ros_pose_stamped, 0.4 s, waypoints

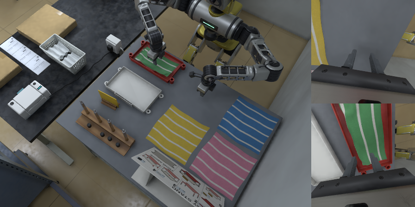R 423 -125 100, -10 0 -100, -100 -1 10, 40. L 420 201 84, -10 0 -99, -99 -1 10, 40. Base. Camera 1097 405 1236, -35 -29 -89, -62 78 -1
right_pose: {position: {x: 0.4232, y: -0.1252, z: 0.0997}, orientation: {x: 0.708, y: -0.704, z: -0.034, w: 0.034}}
right_gripper: {position: 0.0398}
left_pose: {position: {x: 0.4205, y: 0.2011, z: 0.0843}, orientation: {x: 0.710, y: -0.703, z: -0.036, w: 0.036}}
left_gripper: {position: 0.0401}
base: {forward: 0.0000, left: 0.0000, turn_left: 0.000}

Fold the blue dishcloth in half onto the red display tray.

right_pose: {position: {x: 0.4096, y: -0.0528, z: 0.1021}, orientation: {x: 0.709, y: -0.705, z: -0.003, w: 0.001}}
left_pose: {position: {x: 0.4049, y: 0.3515, z: 0.0674}, orientation: {x: 0.710, y: -0.704, z: -0.007, w: 0.004}}
base: {forward: -0.0002, left: 0.0000, turn_left: 0.000}
